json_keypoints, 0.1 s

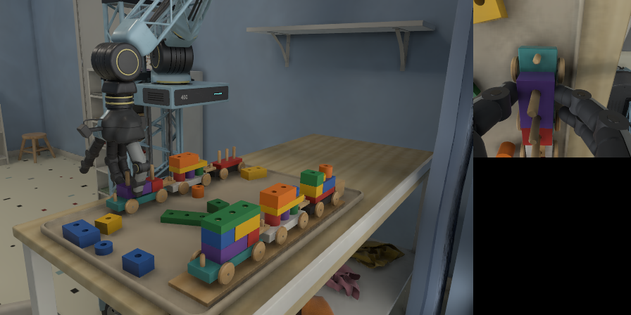R 416 -535 70, -1 1 -100, -100 8 1, 36, tips 0 -50 175, 30 124 157, 0 10 177, -30 20 179. Base. Camera 1096 -1063 357, -54 80 -26, 82 57 2
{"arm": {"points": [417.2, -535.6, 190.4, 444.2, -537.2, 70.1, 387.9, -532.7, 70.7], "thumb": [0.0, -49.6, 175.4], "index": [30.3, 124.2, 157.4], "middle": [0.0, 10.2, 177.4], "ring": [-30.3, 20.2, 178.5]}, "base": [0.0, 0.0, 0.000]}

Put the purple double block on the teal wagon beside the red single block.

{"arm": {"points": [417.2, -535.5, 187.2, 437.0, -536.8, 67.0, 395.2, -533.4, 67.4], "thumb": [0.0, -38.8, 173.9], "index": [30.3, 124.5, 157.2], "middle": [0.0, -4.3, 170.5], "ring": [-30.3, 20.2, 178.6]}, "base": [0.1, 0.0, 0.000]}
